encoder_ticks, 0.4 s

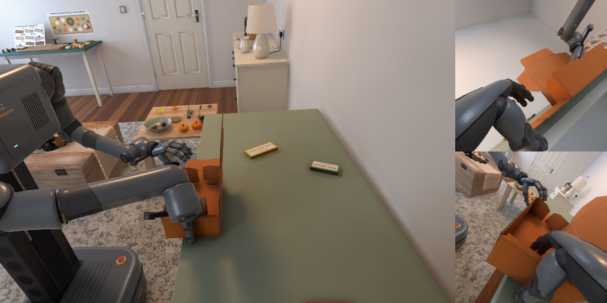R joints 59 47 -61 71 111 -65 -68, 624 -154 797, 0 2 -100, -1 100 2, 73, tips 17 1 124, 28 91 125, 6 91 124, -13 40 67. L joints -19 25 -23 112 15 8 0, 524 160 804, 76 -33 -56, -51 23 -83, 73, tips 17 -2 123, 28 -91 125, 6 -91 125, -17 -91 121. Torso joints 595. Base. Camera 792 -710 1406, -8 84 -53, 100 6 -6
2721,2588,1355,2852,3315,1309,1270,73,17,1,124,28,91,125,6,91,124,-13,40,67,1832,2336,1789,3323,2216,2144,2052,73,17,-2,123,28,-91,125,6,-91,125,-17,-91,121,595,0,0,2048

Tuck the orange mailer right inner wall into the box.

2720,2579,1347,2844,3307,1313,1272,73,18,3,124,27,92,125,6,92,125,-13,40,67,1933,2343,1796,3265,2241,2106,2078,73,17,-2,123,28,-91,125,6,-91,124,-17,-91,121,595,0,0,2048
